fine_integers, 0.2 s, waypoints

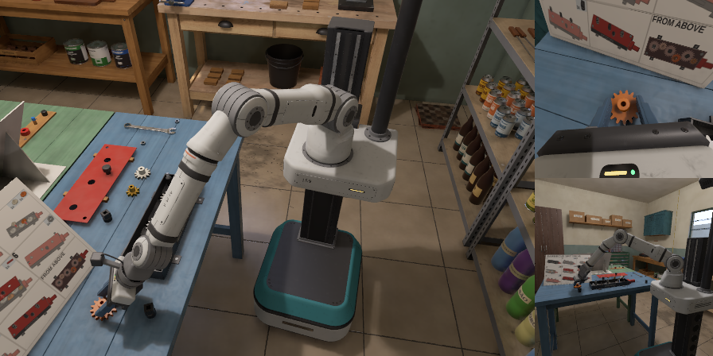R 694 -445 29, 31 -60 -74, -88 -47 1, 43. Base. Camera 1042 67 898, -70 -19 -68, -27 96 1
69418,-44479,2943,22442,-13490,8699,4317,0,0,0

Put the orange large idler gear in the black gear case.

69434,-44494,2946,22561,-13478,8751,917,17,0,0
